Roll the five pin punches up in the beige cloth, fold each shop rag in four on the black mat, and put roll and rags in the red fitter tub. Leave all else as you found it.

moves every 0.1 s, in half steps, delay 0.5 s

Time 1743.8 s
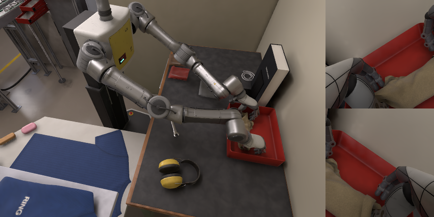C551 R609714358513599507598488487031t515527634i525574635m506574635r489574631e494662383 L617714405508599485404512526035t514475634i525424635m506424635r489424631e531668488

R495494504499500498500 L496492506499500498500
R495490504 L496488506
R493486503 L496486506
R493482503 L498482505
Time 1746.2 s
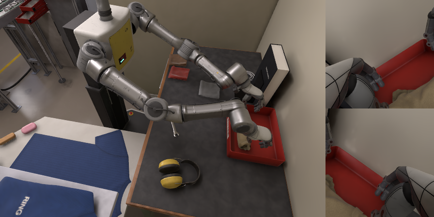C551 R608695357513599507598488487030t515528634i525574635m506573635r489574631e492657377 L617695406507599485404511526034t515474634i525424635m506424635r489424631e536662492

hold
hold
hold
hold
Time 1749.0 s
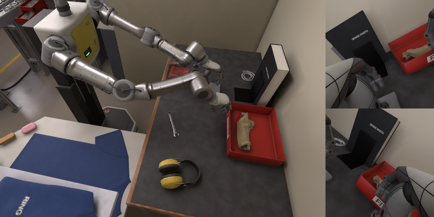C551 R572693405511599510599489505030t515528634i525574635m506573635r489574631e455656404 L573693454510599487401511509034t515474634i525424635m506424635r489424631e479660523

hold
hold
hold
hold
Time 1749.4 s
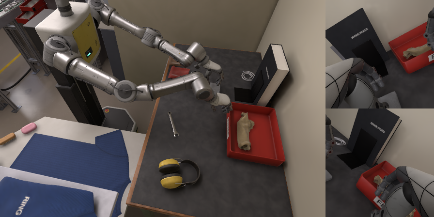C551 R574693405510599510599489505030t515528634i525574635m506573635r489574631e455657403 L575693454509599487401510509034t515474634i525424635m506424635r489424631e479661524

L494500507500502500500t500501500i500499500m500499500r500499500
L494506511t499503500i500497500m500497500r500497500
L496514515501504502500
L497518517501508502500
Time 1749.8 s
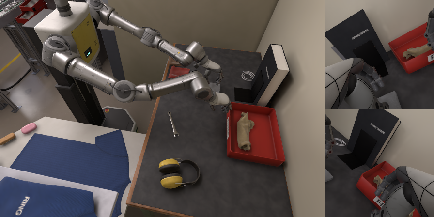C551 R573693405510599510599489505030t515528634i525574635m506573635r489574631e455657403 L574693454509599487401511509034t515474634i525424635m506424635r489424631e479660524

L498524521502510504500
L497528523502510504500
L496530524502510504500
L495530527500510504500
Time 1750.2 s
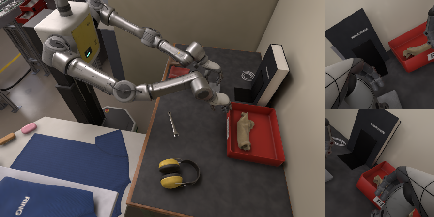C551 R573693405510599510599489505030t515528634i525574635m506573635r489574631e455657403 L574695455509599487401510511038t514476634i525422635m506422635r489421631e479662525

L496528526500510504500
L496528524502510504500
L497524521501508502500
L495520518501508502500
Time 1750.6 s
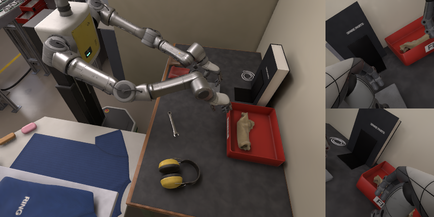C551 R573693405510599510599489505030t515528634i525574635m506573635r489574631e455657403 L574702459505599488402507518039t514477634i525421635m506421635r489421631e479665529

L496514515501506502500
L496510511
L496504506500502500500
hold
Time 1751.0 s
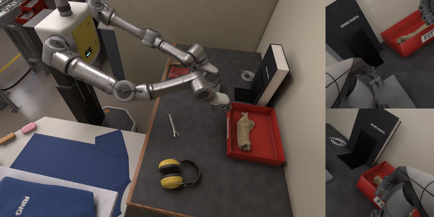C551 R573693405510599510599489505030t515528634i525574635m506573635r489574631e455657403 L574709464502599489404504526039t514477634i525421635m506421635r489421631e479668533

hold
hold
hold
hold
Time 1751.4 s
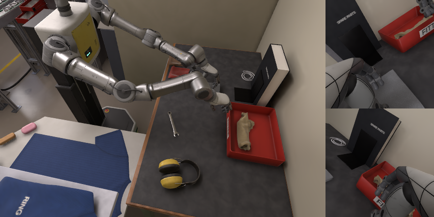C551 R573693405510599510599489505030t515528634i525574635m506573635r489574631e455657403 L574711466501599489404504529039t514477634i525421635m506421635r489421631e479669535

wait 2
L496500502
L496504502
L496510502
L497514503
L499514503
L499514503
L497512503
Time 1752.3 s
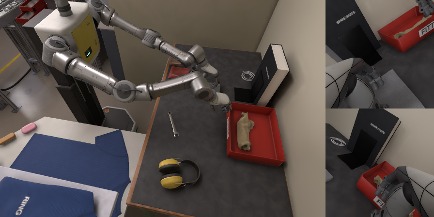C551 R573693405510599510599489505030t515528634i525574635m506573635r489574631e455657403 L574711466501599489404504529039t514477634i525421635m506421635r489421631e479669535

L497508503
hold
hold
hold
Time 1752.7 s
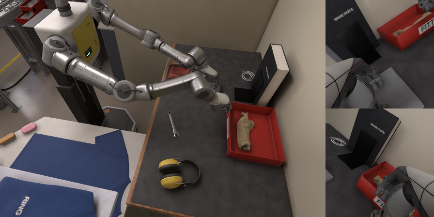C551 R573693405510599510599489505030t515528634i525574635m506573635r489574631e455657403 L574715466500599489404504529039t514477634i525421635m506421635r489421631e478670533

hold
L495500502
L495502502
L496504502
L496504502
L496502502
L496502502
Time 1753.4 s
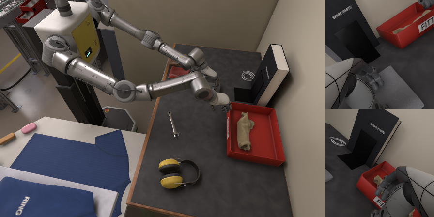C551 R573693405510599510599489505030t515528634i525574635m506573635r489574631e455657403 L574716466501599489404504529039t514477634i525421635m506421635r489421631e478671533

L496502502
L495504502
hold
hold
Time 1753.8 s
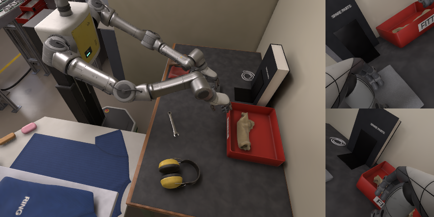C551 R573693405510599510599489505030t515528634i525574635m506573635r489574631e455657403 L574718466501599489404504529039t514477634i525421635m506421635r489421631e478671533

L496502502
hold
hold
L491502500t500500501
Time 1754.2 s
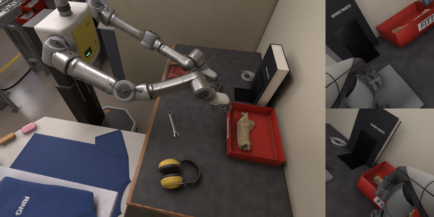C551 R573693405510599510599489505030t515528634i525574635m506573635r489574631e455656403 L574718466501599489404504529039t514477634i525421635m506421635r489421631e478671532

L486502498
L480502496t500501501
L477502493
L472504491
L466504489t499503500
L464504488
L464504488t499504500
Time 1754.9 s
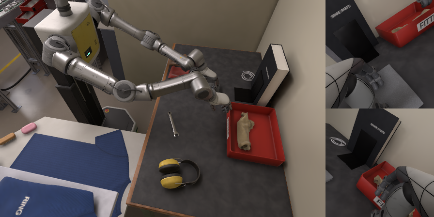C551 R573693405510599510599489505030t515528634i525574635m506573635r489574631e455656403 L573718465501599489404504529038t514475634i525421635m506421635r489421631e477672533

L466504487
L466502487t499504500
L464502488
L463502491
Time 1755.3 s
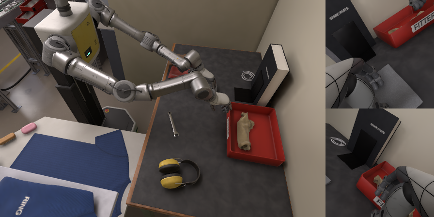C551 R573693405510599510599489505030t515528634i525574635m506573635r489574631e455656403 L567718463501599489404504529038t514475634i525421635m506421635r489421631e476676535

L463502491
L464502492
L464502492
L464502492
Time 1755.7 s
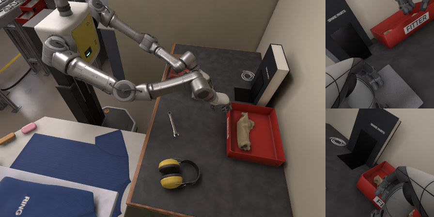C551 R573693405510599510599489505030t515528634i525574635m506573635r489574631e455656403 L560718460501599489404504529040t514477634i525421635m506421635r489421631e473681537

L463502495
L461502496e494510507
L462502498e500504515
L462502498e506498519
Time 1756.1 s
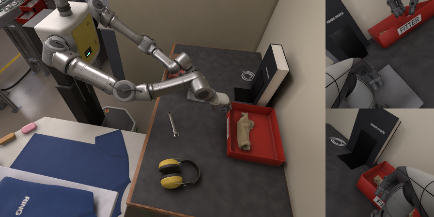C551 R573693405510599510599489505030t515528634i525574635m506573635r489574631e455656403 L553718457501599489404504529040t514478634i525421635m506421635r489421631e471685538

L464502499t500501501
L464502499
L462502500e499504512
L462502498e508494518
